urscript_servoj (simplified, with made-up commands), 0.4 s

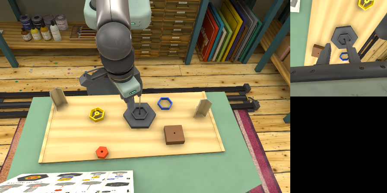R joints -10 47 -7 72 13 64 63, 662 86 909, -5 10 -99, -90 -44 0, 35. Torso joints 491. Camera 1034 85 1401, -61 9 -78, 8 100 5
servoj([-0.1726, 0.8243, -0.1268, 1.2580, 0.2226, 1.1154, 1.0912])
rq_move(173)
set_torso([0.491])

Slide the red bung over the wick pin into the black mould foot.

servoj([0.0513, 1.0919, -0.0699, 0.9457, 0.4787, 1.2011, 1.2395])
rq_move(120)
